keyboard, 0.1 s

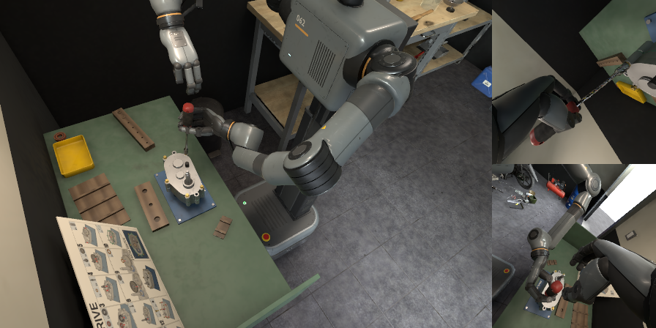R -101 546 644, -1 100 0, 44 0 -90, 48, tips 17 15 123, 26 79 125, 6 79 125, -13 40 67. L -127 722 634, -98 2 -21, 21 -16 -96, 0, tips 17 -36 122, 24 -56 125, 6 -47 122, -13 -52 120. Base. Camera 1807, 8 82 57, 99 -10 0

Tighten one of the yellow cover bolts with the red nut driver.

R> f4 z4 thumb 0 -1 0 index 0 1 0 middle 0 1 -1
